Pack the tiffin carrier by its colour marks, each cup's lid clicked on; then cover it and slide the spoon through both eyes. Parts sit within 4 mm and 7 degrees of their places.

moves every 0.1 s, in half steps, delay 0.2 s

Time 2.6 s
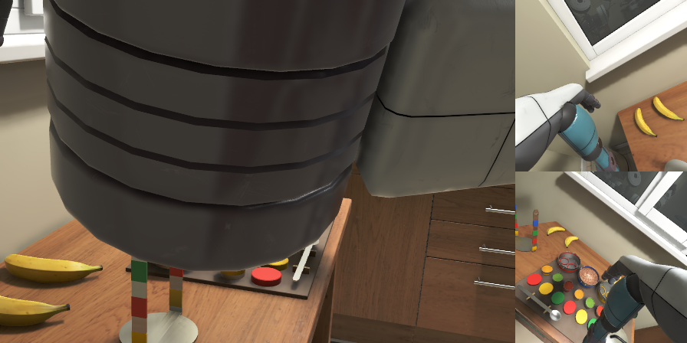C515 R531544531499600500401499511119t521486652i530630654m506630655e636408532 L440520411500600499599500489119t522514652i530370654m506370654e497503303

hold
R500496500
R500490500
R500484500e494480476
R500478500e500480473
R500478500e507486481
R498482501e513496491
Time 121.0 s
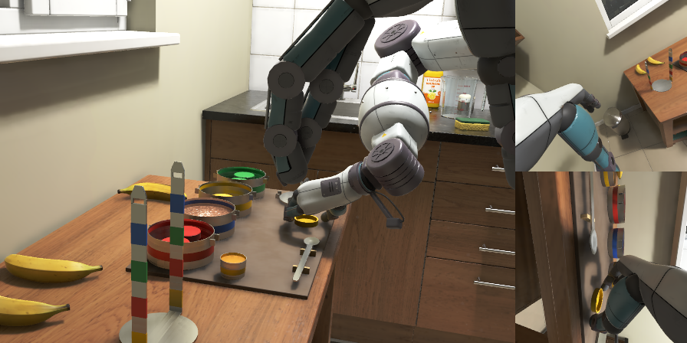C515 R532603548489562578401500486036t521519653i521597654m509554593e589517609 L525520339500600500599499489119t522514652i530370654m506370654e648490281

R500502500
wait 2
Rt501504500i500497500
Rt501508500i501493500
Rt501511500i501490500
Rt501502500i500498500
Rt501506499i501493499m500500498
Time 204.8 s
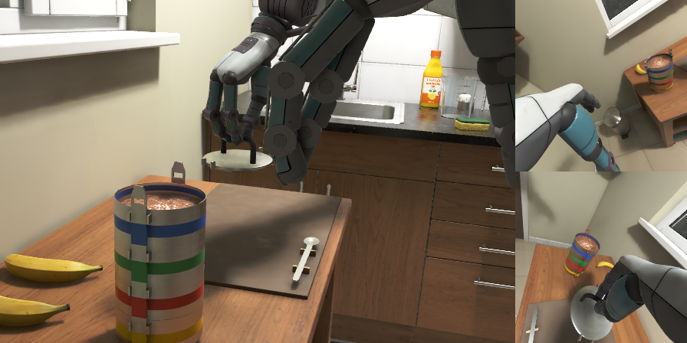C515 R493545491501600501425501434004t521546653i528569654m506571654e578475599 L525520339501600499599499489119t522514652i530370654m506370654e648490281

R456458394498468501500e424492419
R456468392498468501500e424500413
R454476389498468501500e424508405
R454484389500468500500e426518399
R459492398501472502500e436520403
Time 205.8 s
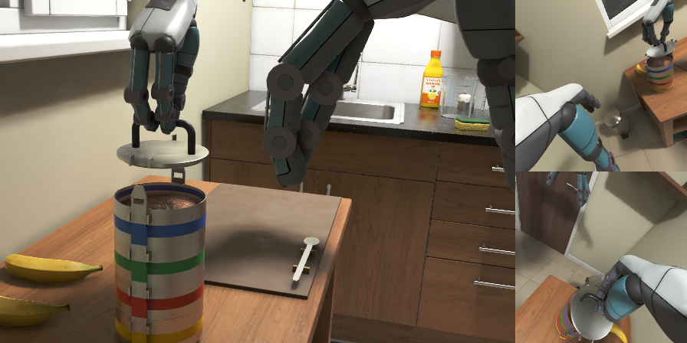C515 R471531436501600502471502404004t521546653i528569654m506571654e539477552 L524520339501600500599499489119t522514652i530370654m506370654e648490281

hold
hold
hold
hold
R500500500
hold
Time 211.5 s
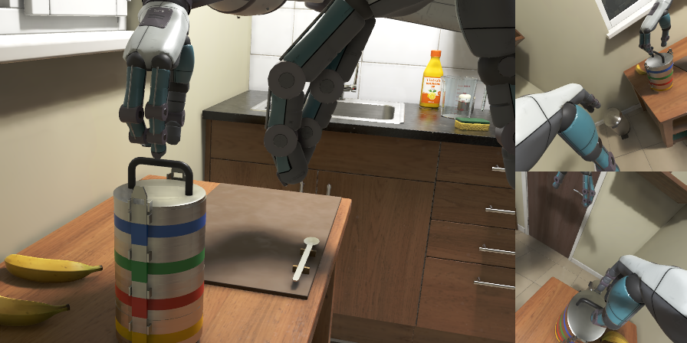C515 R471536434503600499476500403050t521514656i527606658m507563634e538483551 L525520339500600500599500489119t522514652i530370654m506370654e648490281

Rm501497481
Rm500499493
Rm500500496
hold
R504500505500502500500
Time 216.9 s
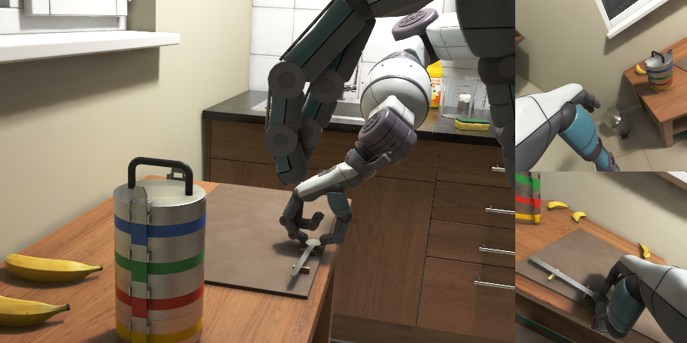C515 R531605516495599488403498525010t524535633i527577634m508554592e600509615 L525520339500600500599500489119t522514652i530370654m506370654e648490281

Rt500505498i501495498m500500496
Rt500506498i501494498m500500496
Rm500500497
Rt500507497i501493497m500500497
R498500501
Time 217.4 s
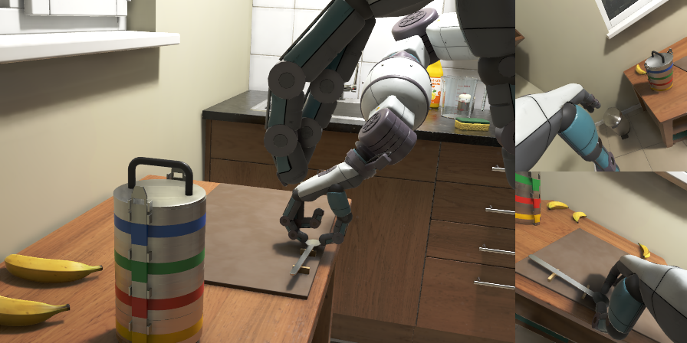C515 R531605516495599488403498525009t524536633i526576635m509554585e600509615 L525520339500600500599500489119t522514652i530370654m506370654e648490281

R491490499t501508497i502492496m500501497
R480478496
R460456494500498500500t501509497i502491496m500501498e484470497
R443436491499496498500e477456493
R429418489499494498500m500500498e473450488
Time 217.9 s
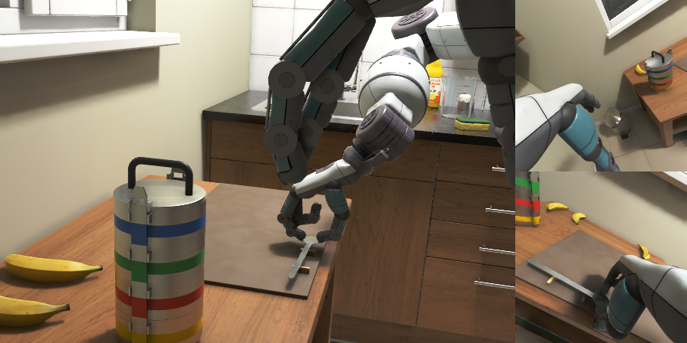C515 R528602515495599488403498525009t524536633i527576635m509555581e598506614 L525520339500600500599500489119t522514652i530370654m506370654e648490281

R421408487499496498500e467448483
R416404487499496498500e464446480
R416404487499494498500e466446479
R416402487e466446477
R418404486500496500500e467452477
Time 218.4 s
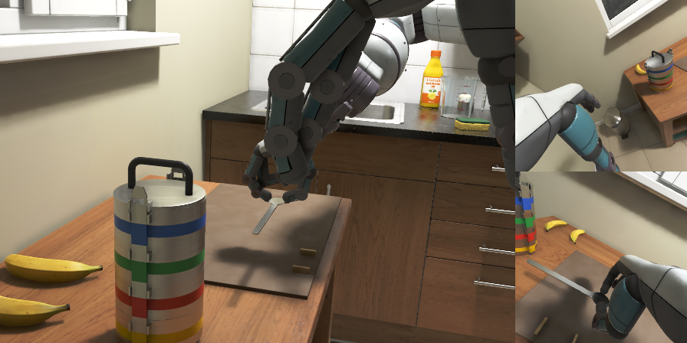C515 R510581512497599487402500521009t524536634i527576636m509556579e591495611 L525520339501600499599499489119t522514652i530370654m506370654e648490281

R425418488500496500500e469458476
R436432491500496500500
R456456493
R472476496498498501500
hold
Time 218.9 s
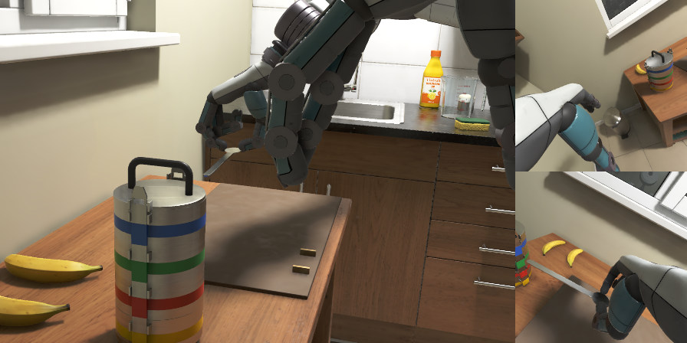C515 R488556509499599487401501517009t524536634i527576636m509556579e581481603 L525520339500600500599499489119t522514652i530370654m506370654e648490281

R496502501
hold
R500502500
hold
hold
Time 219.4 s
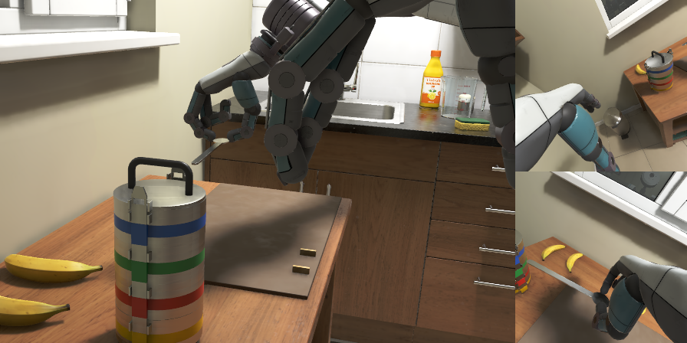C515 R485555509499599487401501516009t524536634i527576636m509556579e581482603 L525520339500600500599500489119t522514652i530370654m506370654e648490281

hold
R502500493500502500500
R501500483501504502500
R499500469503506503500
R500500460503506503500e466490473
R500498460501506502500e468486472
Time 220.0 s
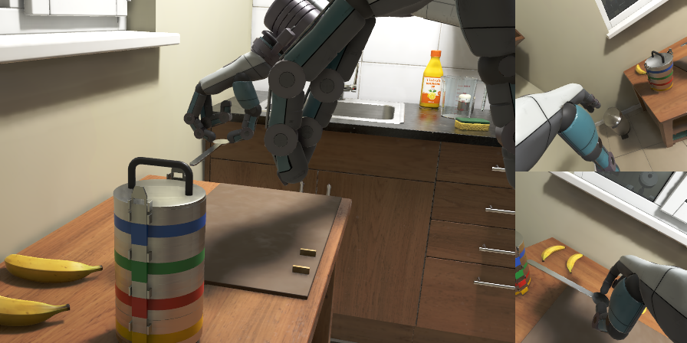C515 R486555506498599487402500518009t524536634i527576636m509556579e579482602 L525520339500600500599500489119t522514652i530370654m506370654e648490281

R501498468501504502500
R500500481
hold
R499500498
hold
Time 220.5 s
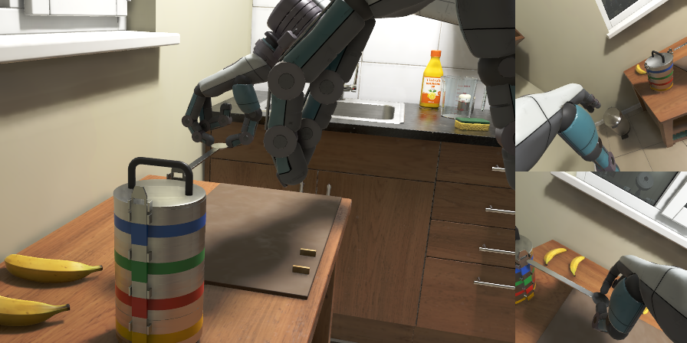C515 R485555498496599489402498522009t524536634i527576636m509556579e572480596 L525520339501600500599499489119t522514652i530370654m506370654e648489281

Rt502510496
hold
hold
hold
R498500501
R496500501
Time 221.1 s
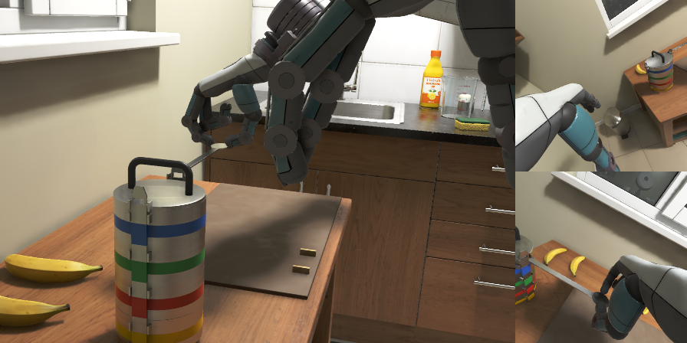C515 R485555498496599488402498522009t525536634i527576636m509556579e572480596 L525520339500600500599500489119t522514652i530370654m506370654e649489281

R497500497
R497500490498498501500
R496500489
R497500490500500500500
R499500490
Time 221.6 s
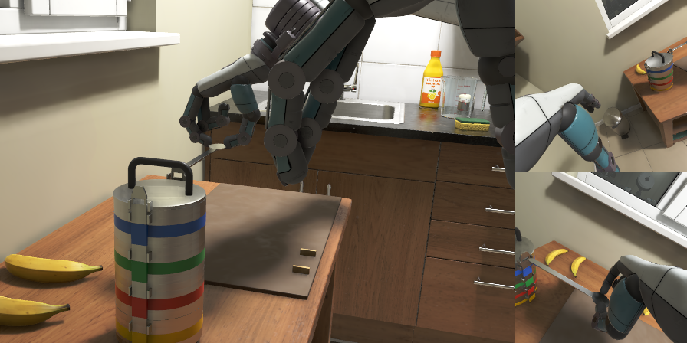C515 R484555496496599488402498521009t525536634i527576636m509556579e571480595 L525520339500600500599500489119t522514652i530370654m506370654e649489281

R498500488
R498500488
R501500502
hold
hold
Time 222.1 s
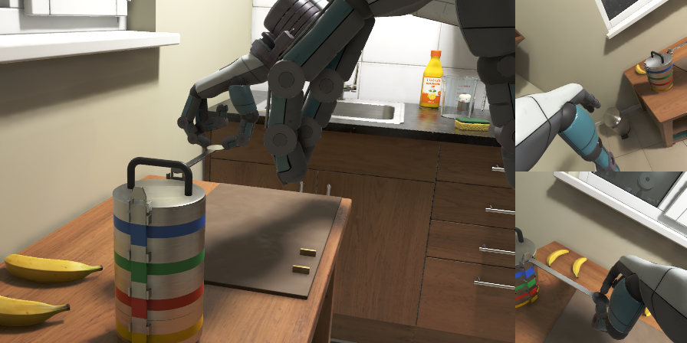C515 R484555495496599488402498521009t525536634i527576636m509556579e569480594 L525520339500600500599500489119t522514652i530370654m506370654e648489281

hold
hold
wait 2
R501500502500498500500
R501500504501496502500
R502500506
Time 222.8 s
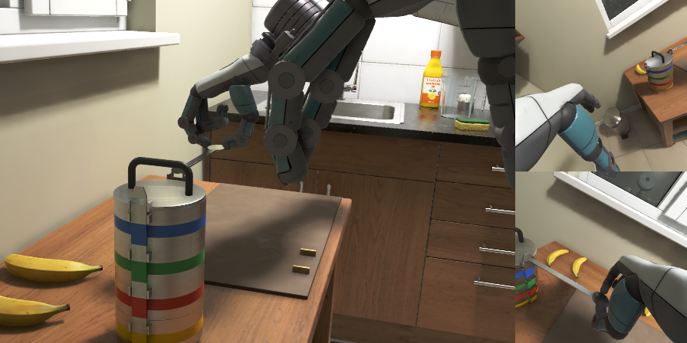C515 R484555495496599488402498521009t525536634i527576636m509556579e570480595 L525520339500600500599500489119t522514652i530370654m506370654e649489281

R502500506500498500500
R499500504500498500500
hold
hold
hold
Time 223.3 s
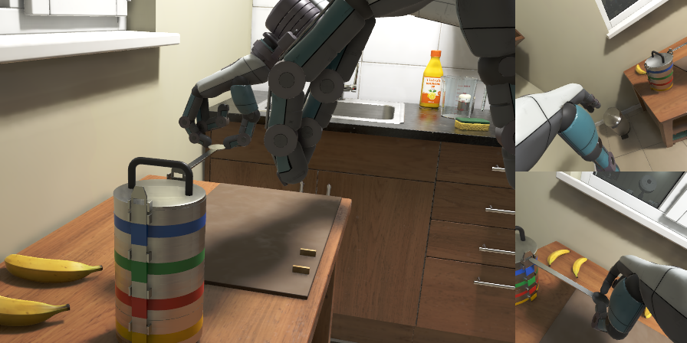C515 R484555496495599488402497518009t525536634i527576636m509556579e571481596 L525520339500600500599500489119t522514652i530370654m506370654e649489281

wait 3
R499500498
R498500494500498500500
R498500492
R499500490
R499500490
R499500490
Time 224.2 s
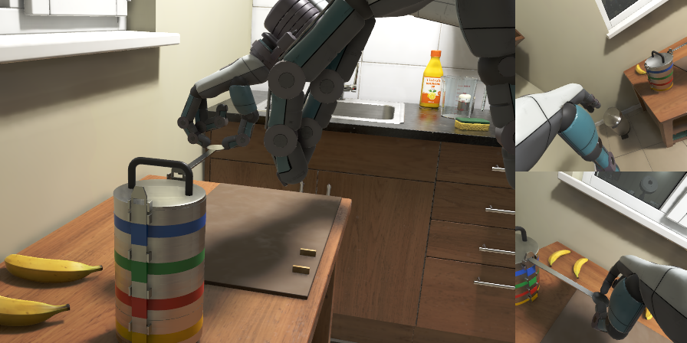C515 R484555495495599488402497518009t525536634i527576636m509556579e570481595 L525520339500600500599500489119t522514652i530370654m506370654e648489281

R497500490
R498500492
hold
hold
hold
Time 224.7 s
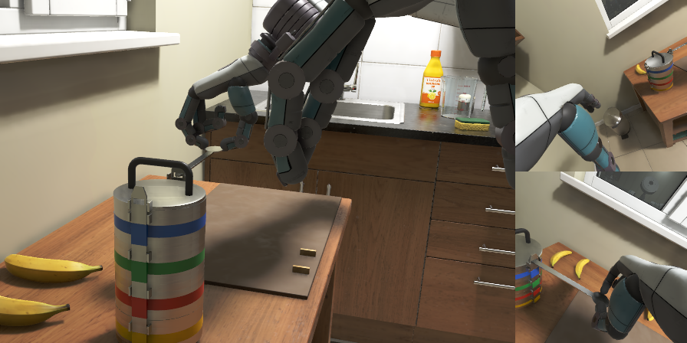C515 R483555493495599488402497518009t525536634i527576636m509556579e569481593 L525520339500600500599499489119t522514652i530370654m506370654e648489281

R500500492
R496500482
R493500464500502500500e472490471
R488500449
R486498437
R487500431e450496442
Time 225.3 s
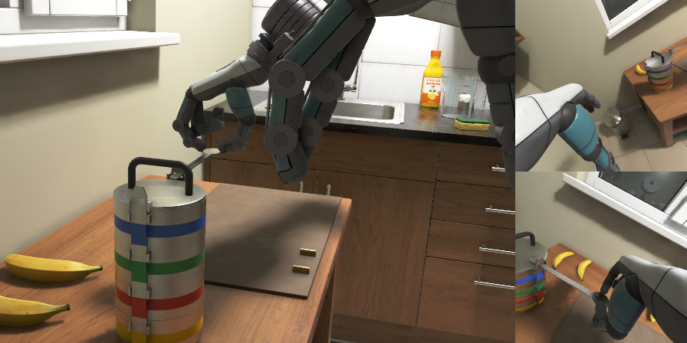C515 R482555487495599488402497518009t525536634i527576636m509556579e566480590 L525520339500600499599500489119t522514652i530370654m506370654e648489281

R487500433501502502500e452494440
R488500441e461494449
R490500455
R492498469
R496500482
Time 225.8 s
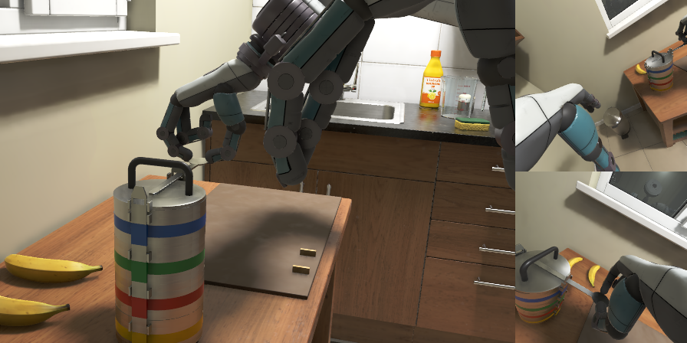C515 R479555470495599489402497519009t525536634i527576636m509556579e553479576 L525520339501600500599499489119t522514652i530370654m506370654e648490281

hold
R499500498
hold
hold
hold
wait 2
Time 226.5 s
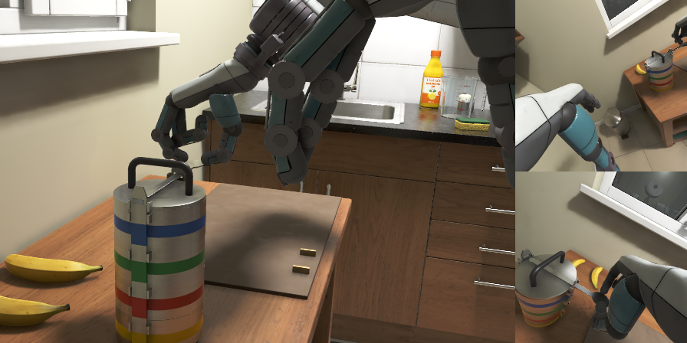C515 R478555467494599489402497519009t525536634i527576636m509556579e550479572 L525520339500600500599500489119t522514652i530370654m506370654e648490281

R499500498
R501500496
R500500492
R497500490502500499500
R496500489
R496500489
R497500490
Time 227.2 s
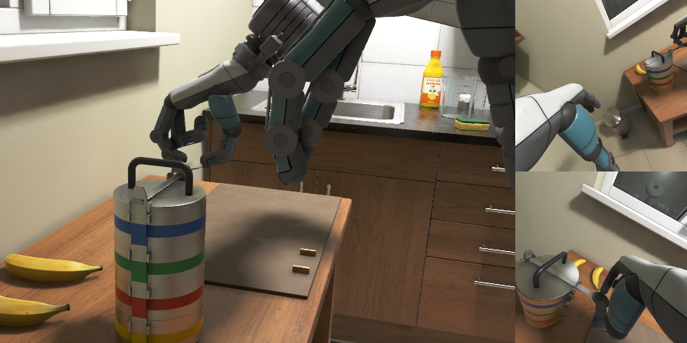C515 R477555465495599489402497519009t525536634i527576636m509556579e549479570 L525520339500600500599500489119t522514652i530370654m506370654e648490281

R497498490
R497498490
R499500490
R498500488
R496500489
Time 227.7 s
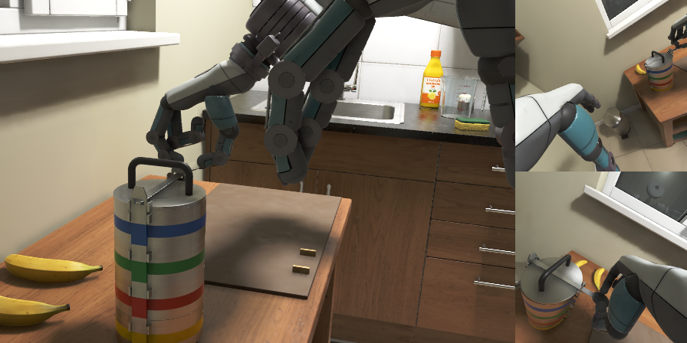C515 R476555463495599489402497519009t525536634i527576636m509556579e548479568 L525520339500600500599500489119t522514652i530370654m506370654e648490281

R497500490e494496489
R497500490e494496489
R496498489e495496491
R500500492
hold
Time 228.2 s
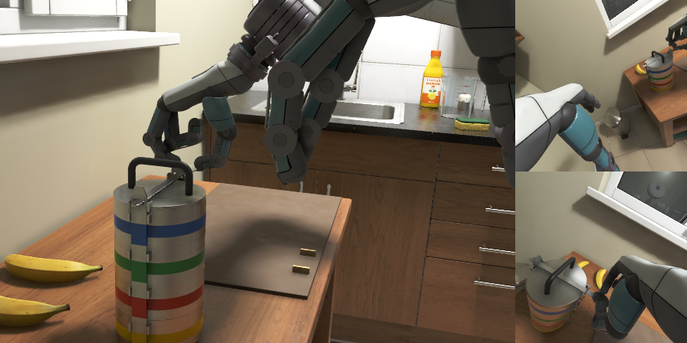C515 R476555460495599489402497519009t525536634i527576636m509556579e546479566 L525520339500600500599499489119t522514652i530370654m506370654e648489281

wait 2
R499500498
R499500496t501507497i501493496
R499502496t500502499i500498499
Rt500499500i500501500
hold
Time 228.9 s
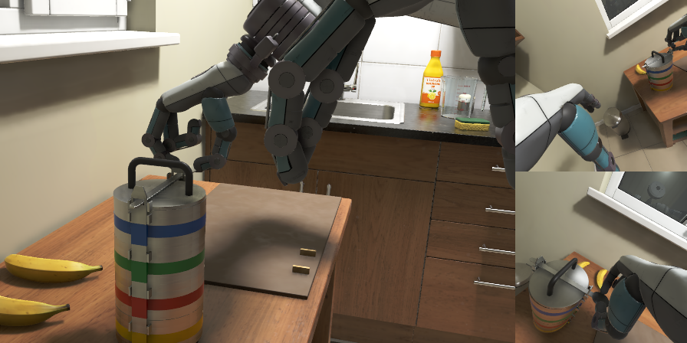C515 R476555458495599489402497519009t525536634i527576636m509556579e545479564 L525520339500600500599500489119t522514652i530370654m506370654e649489281

Rt500499500i500501500
Rt500498500i500502500
Rt500496500i500503500
Rt500494500i499508500m500499504
Rt499493500i498509500m500499508
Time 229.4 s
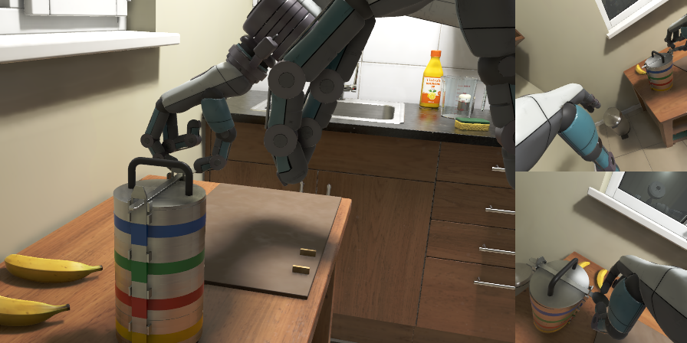C515 R476555458495599489402497519012t525534634i527578636m509556579e545479564 L525520339500600500599500489119t522514652i530370654m506370654e649489281

Rt499496500m500498509
Rt499499500m500500508
Rt500501500m500500506
hold
hold
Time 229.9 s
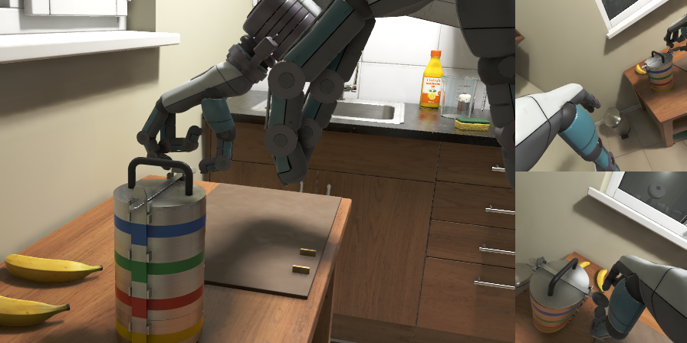C515 R476555458495599489402497519022t524528634i525587636m509554589e545479564 L525520339500600500599500489119t522514652i530370654m506370654e649489281

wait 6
R500496500
R500488500
R503474501
R508464504
R519452507e515470514
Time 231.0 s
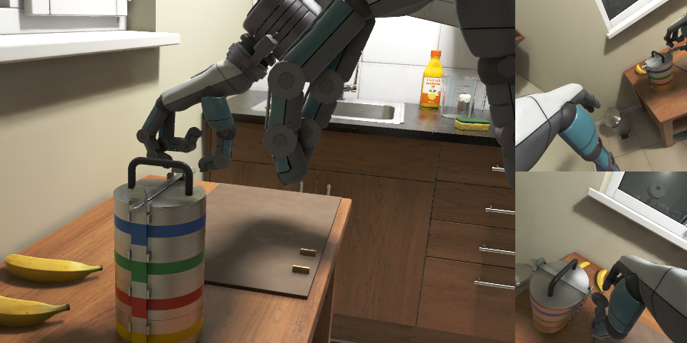C515 R476553458495599489402497519022t524528634i525587636m509554592e546478565 L525520339500600500599499489119t522514652i530370654m506370654e649489281

R529444512e520462517
R534440514e522462518
R536448514
R528464510
R515480508
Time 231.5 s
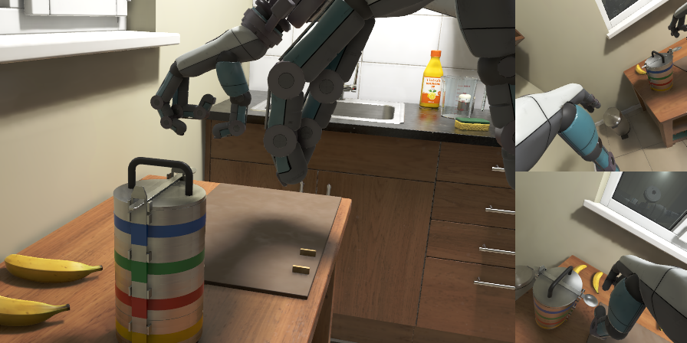C515 R482539461494599489402496519022t524528634i525587636m509554592e551469570 L525520339500600500599500489119t522514652i530370654m506370654e649489281

R505490503
hold
hold
hold
hold
